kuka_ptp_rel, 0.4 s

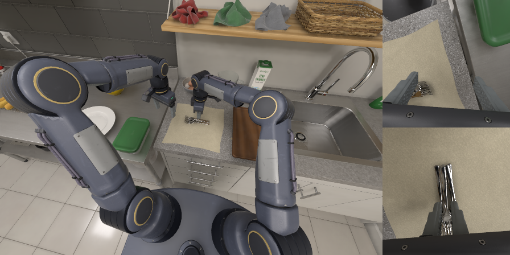R joints -22 64 20 57 -36 75 -43, 553 73 56, 0 0 -100, -100 0 0, 14. L joints -2 23 4 92 -23 69 -8, 474 229 144, 0 0 -100, 39 92 0, 88. Torso joints 542. Base. Head 11 54. Camera 45 16 636, 58 12 -81, 20 -98 0

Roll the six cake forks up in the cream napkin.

R: PTP_REL {A1 2.22, A2 1.35, A3 -0.31, A4 -5.42, A5 -0.08, A6 2.49, A7 -4.93}
R: GRIP(29.5)
L: PTP_REL {A1 1.57, A2 7.33, A3 2.35, A4 -8.02, A5 -1.54, A6 1.23, A7 -14.14}
L: GRIP(77.0)
